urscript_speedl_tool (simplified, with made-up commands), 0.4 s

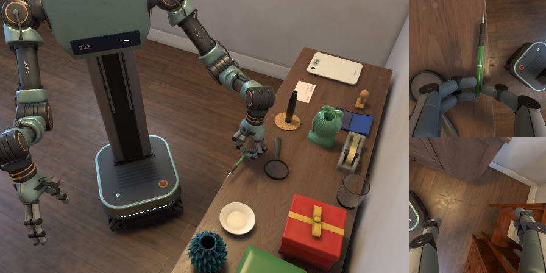R -412 844 479, 24 93 -28, -11 -26 -96, 126, tips 0 -75 146, 12 74 147, -12 74 147. L 147 925 774, -9 99 -12, -81 0 59, 7, tips 0 14 130, 12 -10 130, -12 -11 130. Camera 964, 0 73 68, 100 0 0

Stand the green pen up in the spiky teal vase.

right: speedl(in_tool([-0.012, -0.013, 0.045, 0.00, 0.00, 0.00]), a=5)
right: rq_move(0)
right: set_thumb([0.000, 0.000, 0.000])
right: set_index([0.000, 0.000, 0.000])
right: set_middle([0.000, 0.000, 0.000])
left: speedl(in_tool([0.000, 0.001, 0.002, 0.00, 0.00, 0.00]), a=5)
left: rq_move(255)
left: set_thumb([0.000, 0.000, 0.000])
left: set_index([0.000, 0.000, 0.000])
left: set_middle([0.000, 0.000, 0.000])
